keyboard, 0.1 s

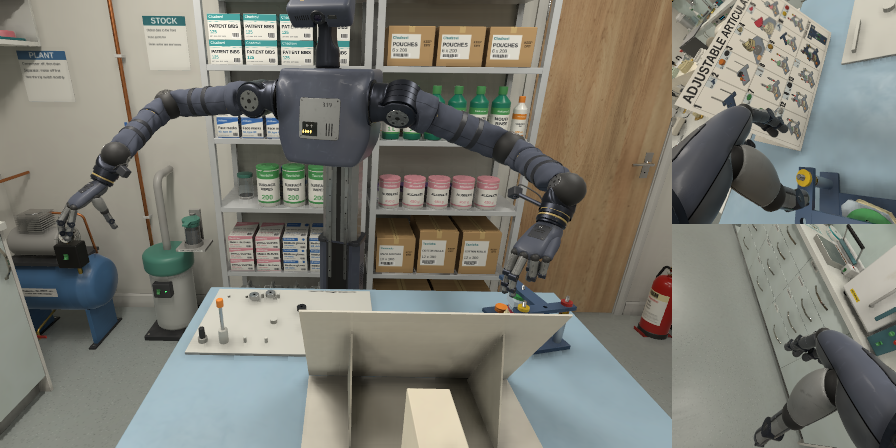R -675 430 1024, 0 100 0, -70 0 -71, 96, tips 15 -12 123, 21 106 124, 4 106 125, -13 107 122, -28 104 102. L 405 432 761, -1 100 -2, 76 2 65, 78, tips 15 -2 124, 24 -93 126, 6 -96 125, -10 -41 66, -21 -39 60. Base. Camera 615, 0 37 93, 100 -1 0

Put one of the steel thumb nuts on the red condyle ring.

L> a21 r2 w8 e4 x20 thumb 0 -5 0 index 0 6 0 middle 0 5 0
